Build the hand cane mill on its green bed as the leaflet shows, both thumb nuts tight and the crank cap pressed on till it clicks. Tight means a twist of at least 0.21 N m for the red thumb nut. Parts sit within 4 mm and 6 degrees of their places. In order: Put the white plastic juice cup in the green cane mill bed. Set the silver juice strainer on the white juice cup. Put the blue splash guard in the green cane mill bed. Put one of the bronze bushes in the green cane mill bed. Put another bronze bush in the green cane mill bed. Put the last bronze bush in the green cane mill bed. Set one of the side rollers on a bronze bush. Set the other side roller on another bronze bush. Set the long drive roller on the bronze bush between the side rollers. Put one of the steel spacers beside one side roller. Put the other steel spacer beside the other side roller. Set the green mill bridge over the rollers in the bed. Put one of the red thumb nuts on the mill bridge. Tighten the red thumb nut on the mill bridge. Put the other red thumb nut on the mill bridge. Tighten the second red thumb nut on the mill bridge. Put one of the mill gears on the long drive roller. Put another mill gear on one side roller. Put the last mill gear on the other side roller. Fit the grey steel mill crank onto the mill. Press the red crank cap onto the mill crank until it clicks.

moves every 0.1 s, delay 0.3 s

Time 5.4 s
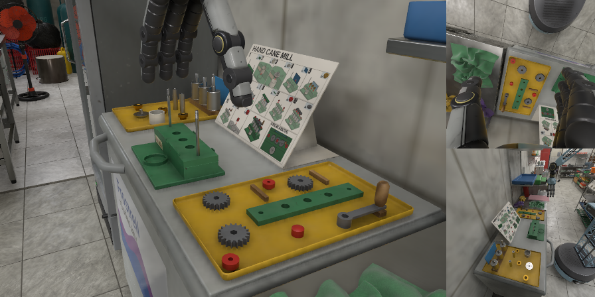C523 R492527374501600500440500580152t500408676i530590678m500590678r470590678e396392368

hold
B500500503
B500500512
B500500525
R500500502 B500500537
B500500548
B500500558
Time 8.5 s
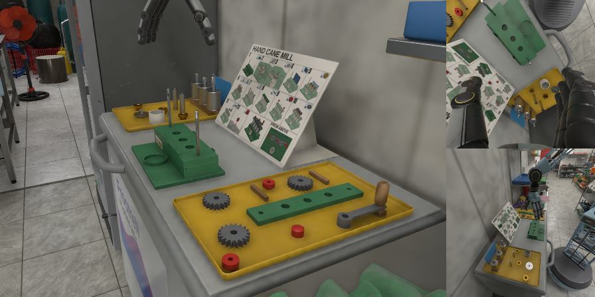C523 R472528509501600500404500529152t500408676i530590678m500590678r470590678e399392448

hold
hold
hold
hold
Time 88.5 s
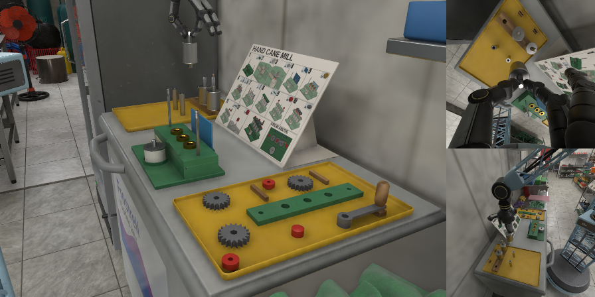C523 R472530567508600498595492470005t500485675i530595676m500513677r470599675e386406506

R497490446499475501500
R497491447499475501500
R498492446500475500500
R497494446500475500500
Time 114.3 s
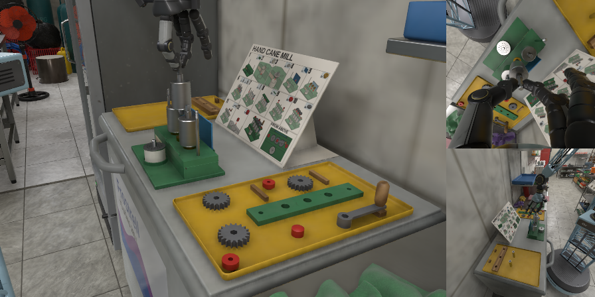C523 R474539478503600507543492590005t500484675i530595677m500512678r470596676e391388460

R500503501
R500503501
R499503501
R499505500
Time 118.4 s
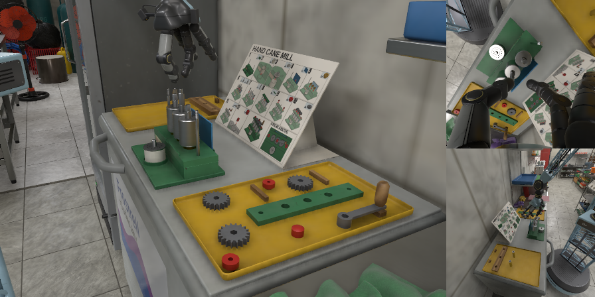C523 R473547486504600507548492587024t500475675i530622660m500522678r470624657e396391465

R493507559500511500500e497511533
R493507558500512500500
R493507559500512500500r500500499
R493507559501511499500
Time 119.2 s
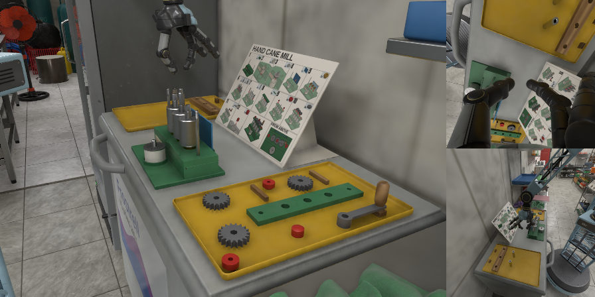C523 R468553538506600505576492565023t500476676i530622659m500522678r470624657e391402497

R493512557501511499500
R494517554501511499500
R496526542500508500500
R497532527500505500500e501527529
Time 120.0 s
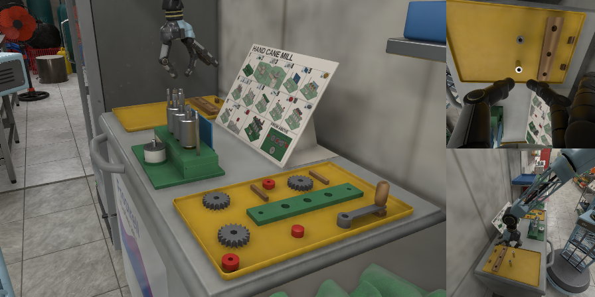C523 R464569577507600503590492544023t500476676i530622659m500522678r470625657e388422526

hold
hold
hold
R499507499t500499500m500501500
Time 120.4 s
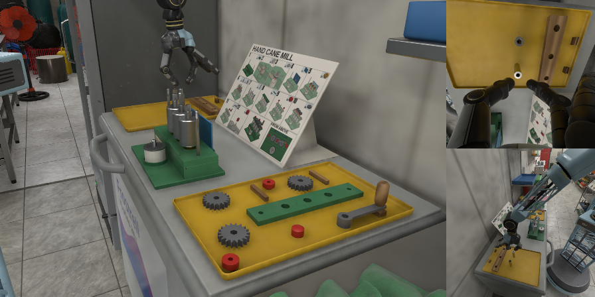C523 R464572577508600504590491543023t500476676i530622659m500522678r470625657e389424526

R498515499t500495500m500505500
R498519499499500500500
R500518500
R500516500
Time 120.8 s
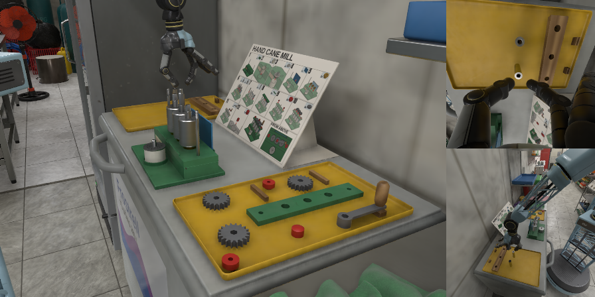C523 R463575576508600504590491543025t500475676i530622659m500523678r470625657e390425527

R500515500
R500515499
R500513500
R500507500
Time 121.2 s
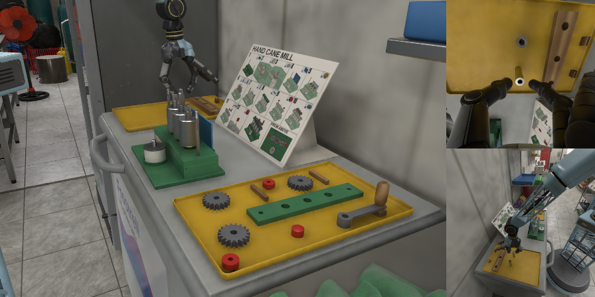C523 R463582576508600503590491543032t500471676i530622659m500527678r470625657e392429530

hold
hold
hold
hold
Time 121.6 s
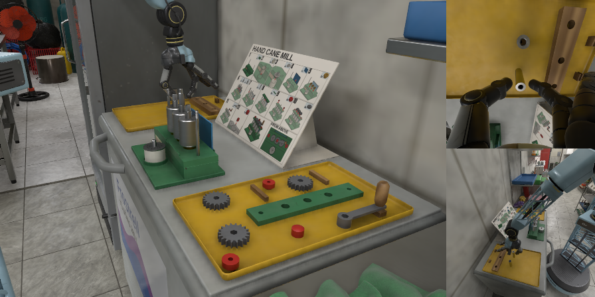C523 R463586576508600503590491543032t500471676i530622659m500527678r470625657e393431531

R500500499
hold
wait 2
Rt500505500i500503497m500496500
Rt500506500m500494500
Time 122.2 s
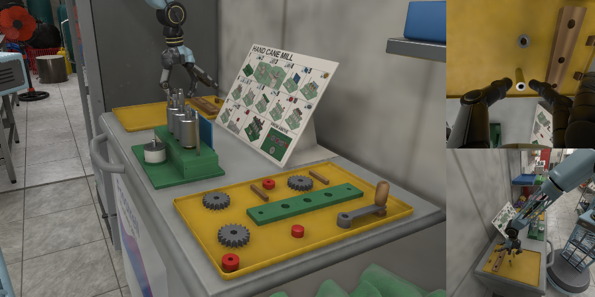C523 R463586576508600503590491543032t500471676i530622659m500527678r470625657e394431531

Rt500506500
Rt500506500i500503497m500494500
Rt500506500m500494500
Rt500506500m500494500
Rt500503499m500496499
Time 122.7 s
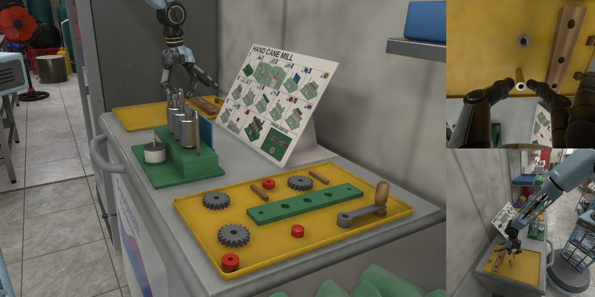C523 R463586576508600503590491543020t500477676i530621660m500521678r470625657e394431531

Rt500506497i500502499m500490496r500496504
Rt500510496i500497502m500484493r500493506
Rt500511495i500493505m500483492r500493506
R500499500t500512495i500492506m500483493r500492506
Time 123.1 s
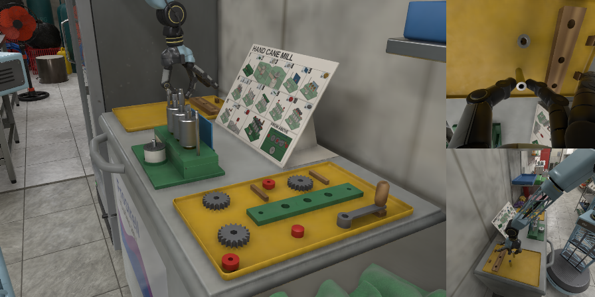C523 R463586576508600503590491543016t500480676i530621660m500519679r470624657e394431531

R500491500i500492506r500492506
R500482500t500511496i500492505r500492506
R500476500i500492505r500492505
R500475499i500492505r500492505
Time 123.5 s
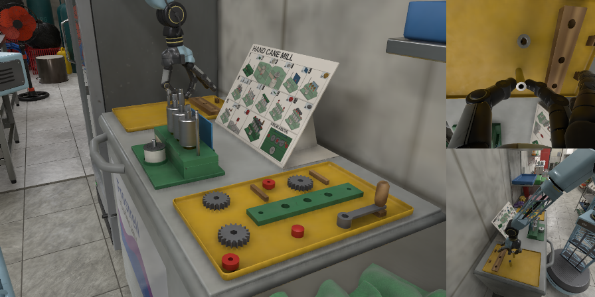C523 R463586576508600503590491543014t500480676i530614666m500518678r470616664e394431531

R500476499i500492505r500493504
R501475496i500492504r500493504
R500475485
R499473472r500495502
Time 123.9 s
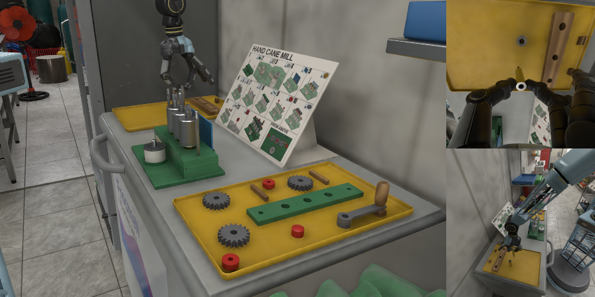C523 R463575576508600504590491543014t500480676i530603673m500518678r470605672e390425527

R499471458i500497501
R499469450r500496501
R499470446500501501500r500496501e492469464
R499471445
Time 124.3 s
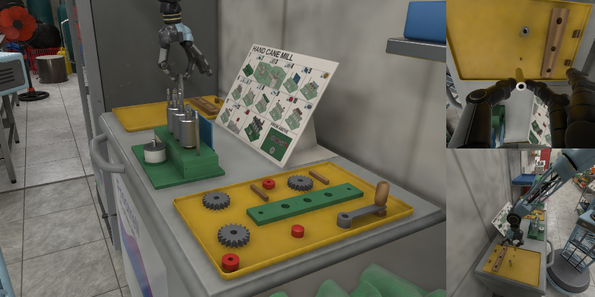C523 R463564565508600504590491543014t500480676i530597675m500518678r470598675e388415518

R499472445
R500472444499501500500
R499473443
R499474443
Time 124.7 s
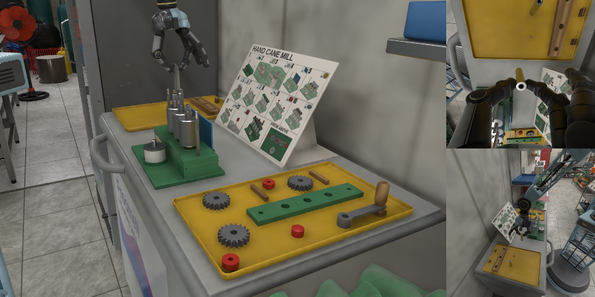C523 R463552542508600505590491542014t500480676i530595676m500518678r470594676e384402501

R499477445
R500480448499501501500
R500488457
R500496468
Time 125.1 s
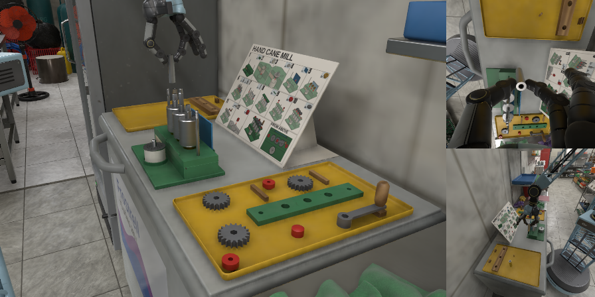C523 R462541519509600505590490542014t500480676i530595676m500518678r470594676e380392483

R500506484
R500512495
R500510499
hold
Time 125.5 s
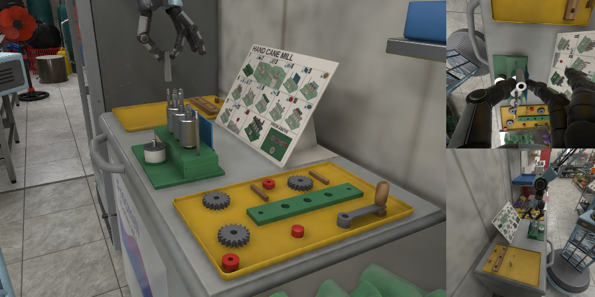C523 R462539505508600504591491541014t500480676i530595676m500518678r470594676e379389475

hold
hold
hold
hold
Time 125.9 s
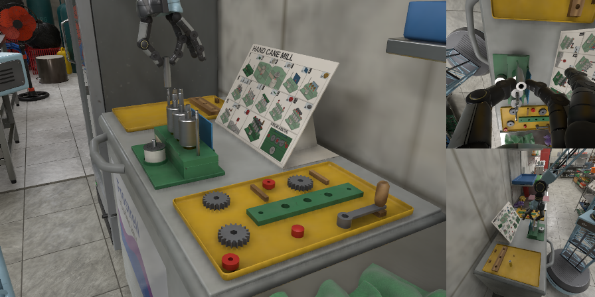C523 R462542504508600504591491541014t500480676i530595676m500518678r470594676e380389477

R500499500
hold
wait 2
R501501500499500500500
R501503500498500500500
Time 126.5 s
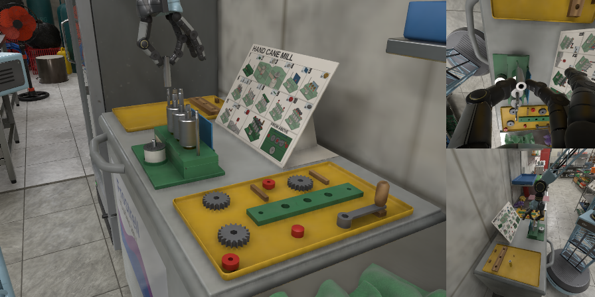C523 R462542505508600504591492541014t500480676i530595676m500518678r470594676e380389477

R501504501
R500504500
R500504500
R500504500
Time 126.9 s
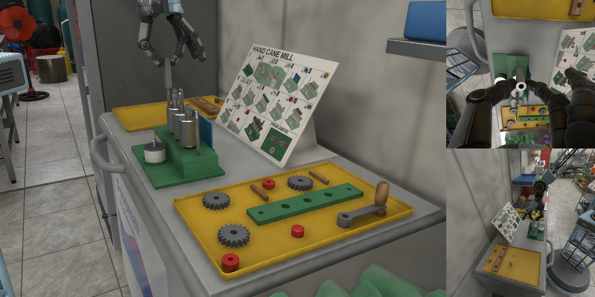C523 R462543505508600502591492541014t500480676i530595676m500518678r470594676e381390478

R500503500
hold
hold
hold
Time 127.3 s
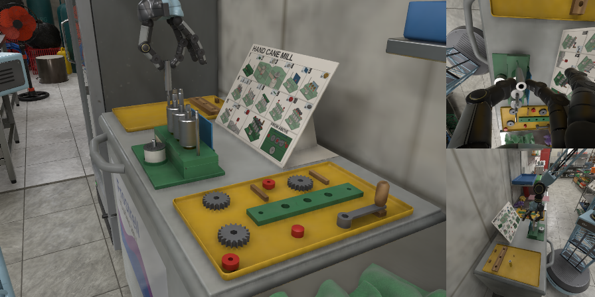C523 R462545505508600502591492541014t500480676i530595676m500518678r470594676e382391480

R500509500
R500520500
R500527500
R500529500
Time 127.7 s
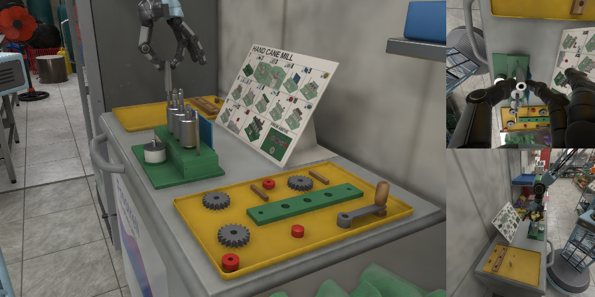C523 R462546505508600502591492541014t500480676i530595676m500518678r470594676e383391481

R500529499
R500530500
R500530500
R500528500
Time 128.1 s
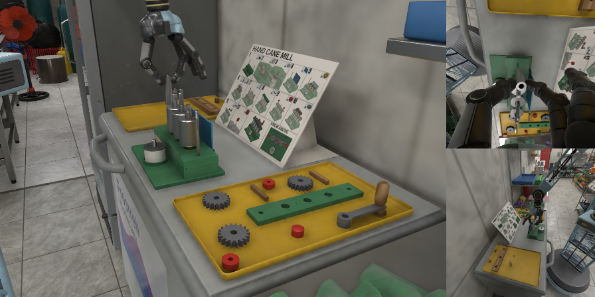C523 R462557505507600502591493541014t500480676i530595676m500518678r470594676e388395485

R500523500
R500516501
R500508500
hold
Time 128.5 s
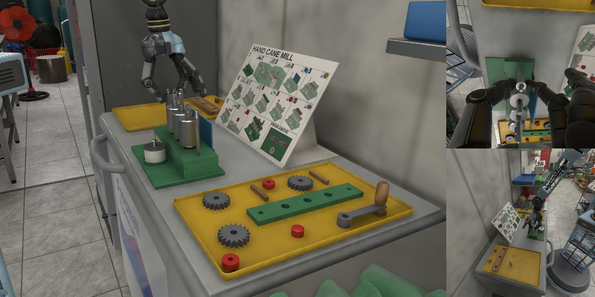C523 R462569505507600501591493541014t500480676i530595676m500517678r470594676e397401491

hold
R501500500t500509497m500487495
Rt500503499m500496499
Rt500499500m500501500
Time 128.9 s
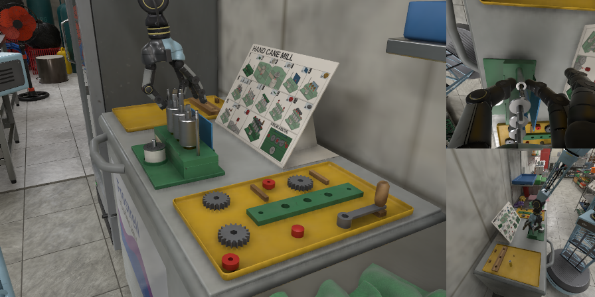C523 R462572505508600502591492541014t500480676i530595676m500517678r470594676e401403492

hold
Rm500501500
R500500500t500499500m500501500
R500498500t500497500i500504498m500503500r500504498
R500496500t500493500i500512494m500506500r500512494
R500489500t500493499i500520489m500506500r500516492
R500481501t500496500i500519488r500519489
R499471504i500515489r500514491
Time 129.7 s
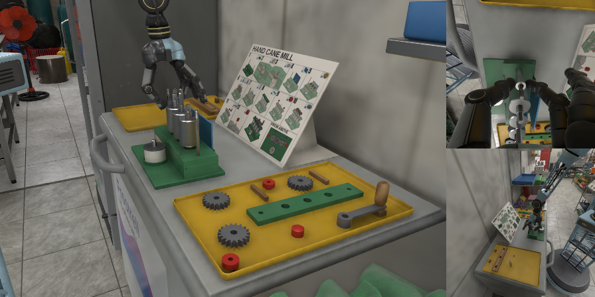C523 R462572505508600502591492541021t500476676i530597675m500521678r470596675e400402491

R499467509i500510492m500501500r500512491e472487495
R497472525r500509493
R496481542i500504497
R495493556
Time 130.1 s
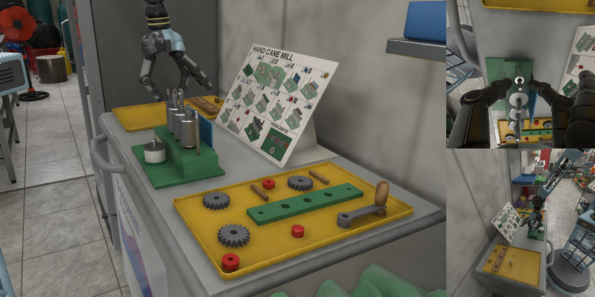C523 R462562506508600502591492541031t500471676i530619661m500526678r470617663e392397488

R494503563500499500500
R493508566
R494508566
R494507566501499500500i500501499
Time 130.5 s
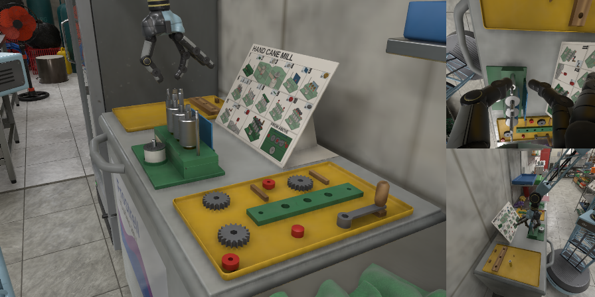C523 R460556524508600502591492541031t500471676i530624657m500526678r470625657e385400497

R494507566
R494507566e492524534
R494508566i500502498e492526534
R494509566502499499500e494527532
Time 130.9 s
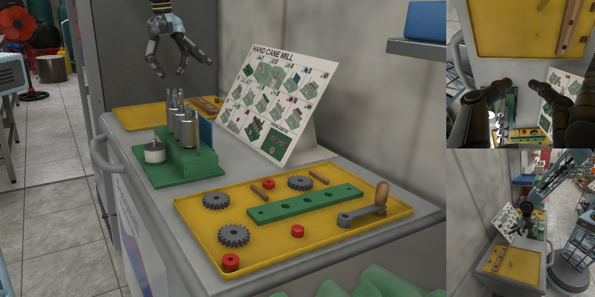C523 R458559552507600502590492542031t500471676i530623658m500526678r470625657e383409512

R495510563
R495514553
R496518540
R499521522
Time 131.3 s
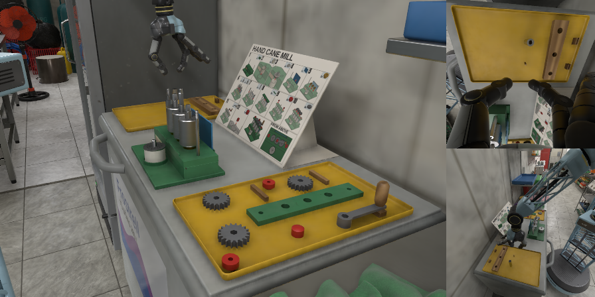C523 R456562580508600503590492543031t500471676i530623659m500526678r470625657e380421526

R500520507
R501513499
R500505498
R500500499
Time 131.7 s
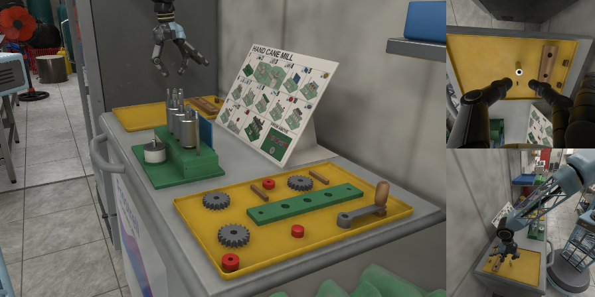C523 R454570595508600503590492543031t500471676i530623659m500526678r470625657e381430534

hold
hold
R501509499m500501500
R501517499
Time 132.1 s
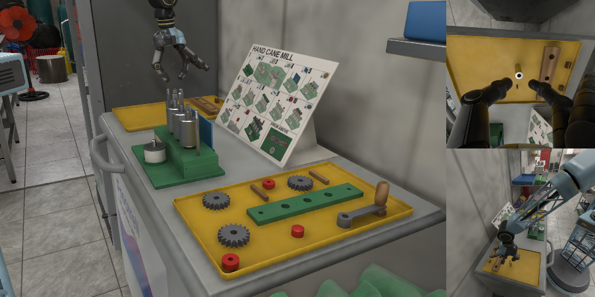C523 R454573595508600504590491543031t500471676i530623659m500526678r470624657e381430534

R501521500
R500518500
R499515499
R500513500
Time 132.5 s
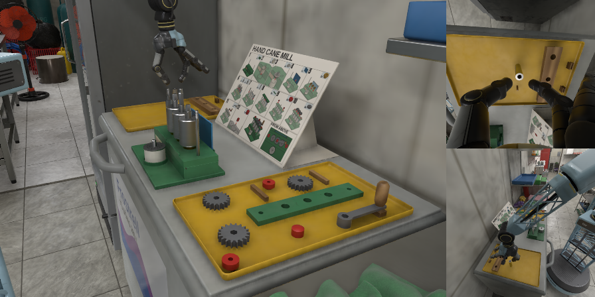C523 R455576594508600504590491543032t500471676i530623659m500527678r470624657e382432535

R500513500
R500512500
R500507500
R500502500
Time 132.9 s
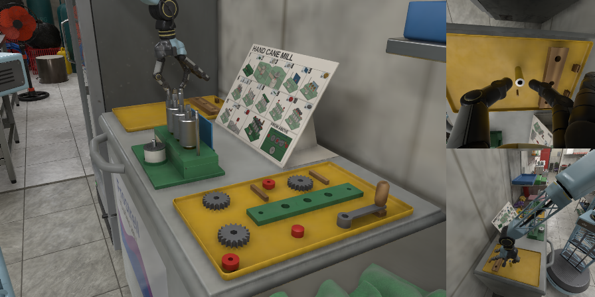C523 R455584594508600504590491543032t500471676i530623659m500527678r470625657e385436538

hold
hold
hold
Rt500504500i500502498m500496500
R500500500500499501500t500506500m500494500
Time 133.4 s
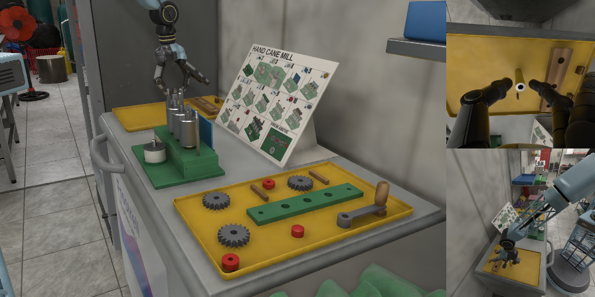C523 R455586594508600504590491543032t500471676i530623659m500527678r470624657e385437538

R500500500500500501500t500506500
Rt500506500m500494500
Rt500506500m500494500
Rt500506500m500494500
Rt500503499m500496499
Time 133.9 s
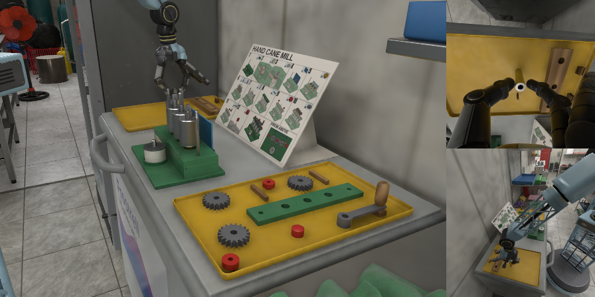C523 R455586594507600504590492543022t500477676i530622659m500522678r470624657e386437538

Rt500506497i500500499m500490496r500498502
Rt500509496i500496503m500484493r500494505
Rt500511495i500493506m500483492r500491507
R500498500t500512496i500494505m500483493r500492506
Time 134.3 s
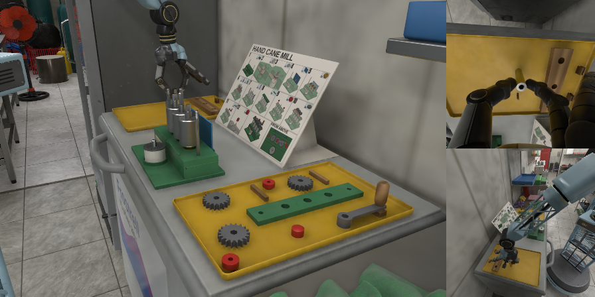C523 R455586594507600504590492543016t500480676i530621660m500519679r470624658e386437538

R500490500i500495503r500492506
R500481499i500496503r500492505
R500475499i500498501r500492505
R500473500r500492505
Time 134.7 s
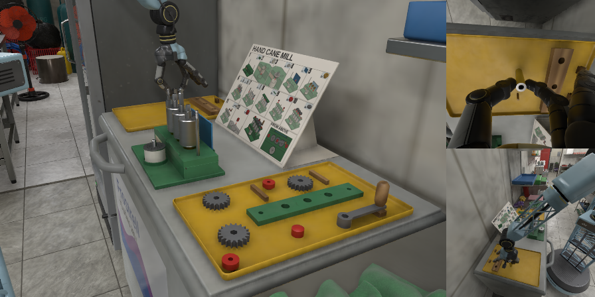C523 R455585595507600504590492543014t500480676i530611668m500518678r470614665e385437538

R500470500r500492505
R501465497i500496502r500492505
R503458485i500494503r500493503e489475482
R506454472i500494503r500496502e490468475
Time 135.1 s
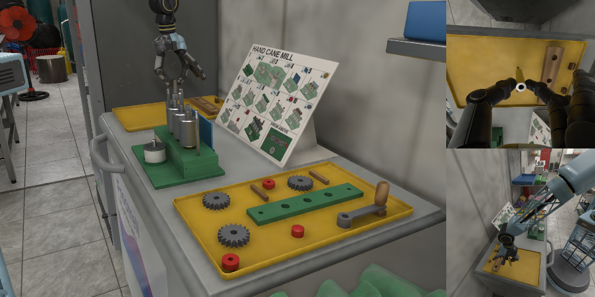C523 R455574594507600504590492543014t500480676i530608670m500518678r470604672e383430534

R509458459i500494503r500497501
R512466450i500494503r500497501
R513475444
R513479441i500495502
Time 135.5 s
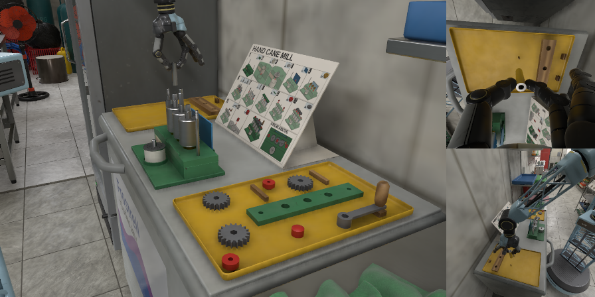C523 R457556584508600505590491543014t500480676i530601673m500518678r470597675e380417524

R513483440
R514486439499501500500
R514488439
R513488440
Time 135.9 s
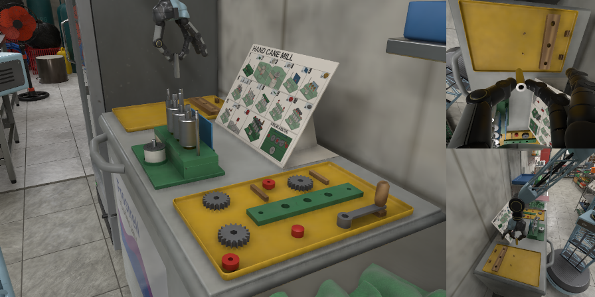C523 R462547560508600505590491543014t500480676i530595676m500518678r470594676e381405508

R513488439
R514488439
R514488440
R513489440
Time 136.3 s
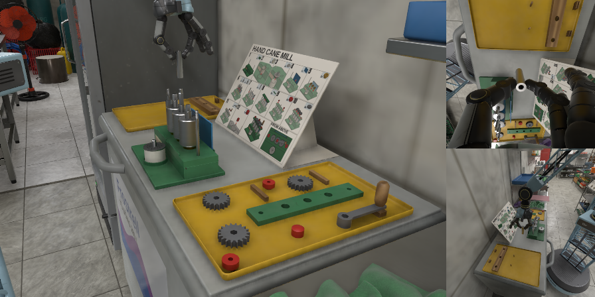C523 R467543537508600504590491542014t500480676i530595676m500518678r470594676e383399498

R513489439
R514489439500501500500e502492475
R514488440
R513489440499501501500
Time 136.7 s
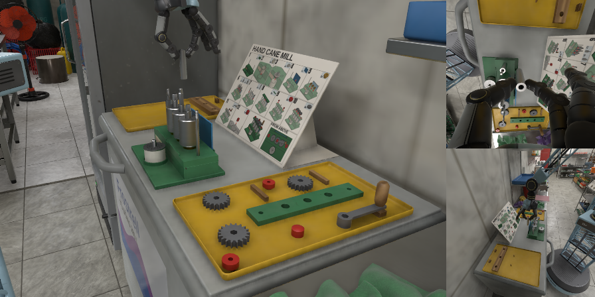C523 R473538508508600504590491542014t500480676i530595676m500518678r470594676e385392481

R514490439
R514493439
R513496439
R512500441
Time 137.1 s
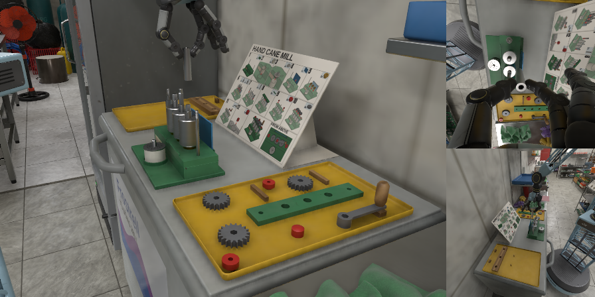C523 R479533482507600504591492541014t500480676i530595676m500518678r470594676e386389470

R511509450
R509517463
R505521480
R501520493
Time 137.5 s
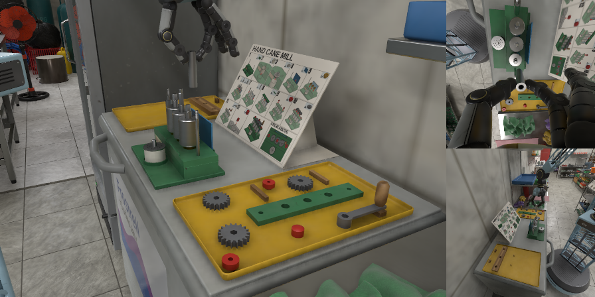C523 R484534458507600504591492541014t500480676i530595676m500518678r470594676e392389464

R499513499500501499500
R500505500500501499500
R500499500
hold
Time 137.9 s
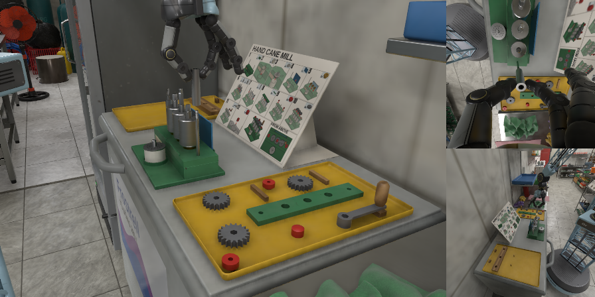C523 R485542453507600504591492541014t500480676i530595676m500518678r470594676e399392464

hold
hold
hold
R500501500499500501500
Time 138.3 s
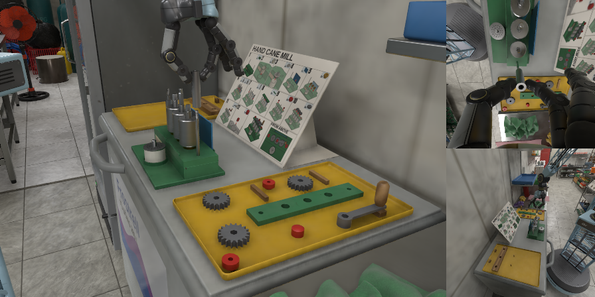C523 R485542452508600504591492541014t500480676i530595676m500518678r470594676e398392464

R501503500498500501500
R501504500
R500504500
R499504499
R500504500
R501503500
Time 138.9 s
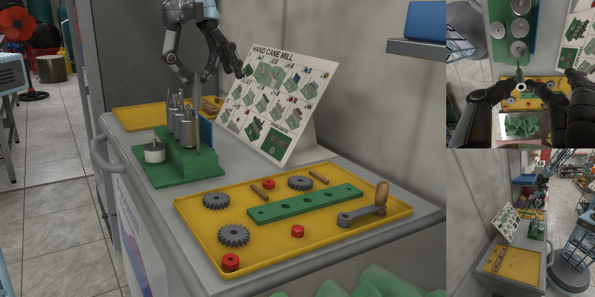C523 R486543452507600502591493541014t500480676i530595676m500518678r470594676e400393466

R500501500
hold
hold
R500509500
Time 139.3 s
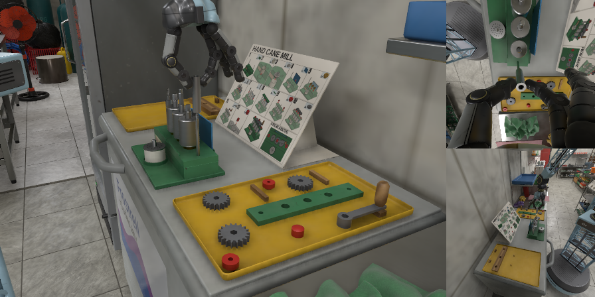C523 R486545452507600502591493541014t500480676i530595676m500518678r470594676e401394466

R500520500
R500528500
R500529500
R499529500
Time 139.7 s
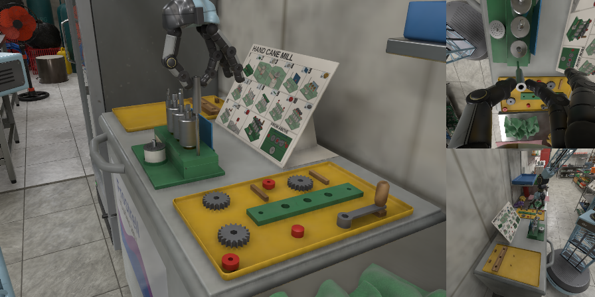C523 R485547452507600502591493541014t500480676i530595676m500518678r470594676e404395467

R499529500
R500529500
R500528500
R499523500
